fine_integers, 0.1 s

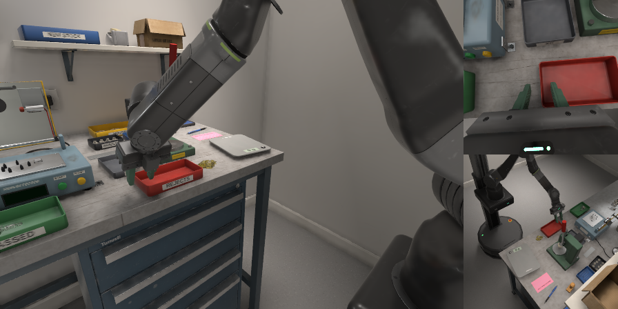R 658 234 45, 49 0 -87, 0 -100 0, 40. Camera 105 428 324, 69 -63 -37, -67 -74 2
65752,23410,4513,30370,32,7897,4038

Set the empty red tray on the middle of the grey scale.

66662,23450,2700,30381,27,7942,4038
